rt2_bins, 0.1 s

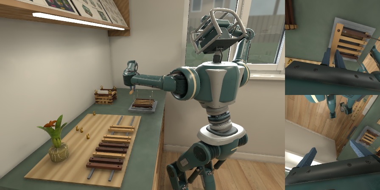R 302 -183 457, 0 0 -100, 0 100 0, 110. L 569 282 155, 0 1 -100, -61 -79 -1, 15. Base. Camera -574 776 550, 84 -43 -34, -46 -89 -2

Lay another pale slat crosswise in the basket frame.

0 128 128 128 128 128 128 0 124 123 127 128 128 128 255 128 128 128
